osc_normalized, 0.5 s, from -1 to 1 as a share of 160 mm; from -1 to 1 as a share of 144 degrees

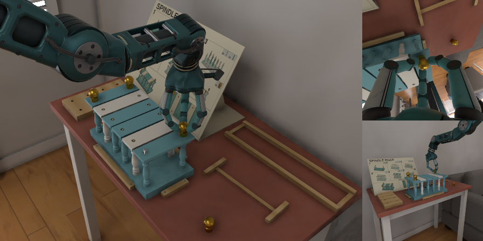R 492 304 164, -8 -27 -96, -22 -93 29, 20, tips 0 -17 151, 18 10 151, -15 9 152. Base. Camera 371 -430 763, 12 78 -62, 99 -15 1

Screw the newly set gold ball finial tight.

[0.006, 0.002, 0.003, 0.001, 0.000, -0.181, 0.93, 0.000, -0.007, 0.006, 0.000, 0.000, 0.000, 0.006, 0.002, -0.002, 0.000, 0.000, 0.000]
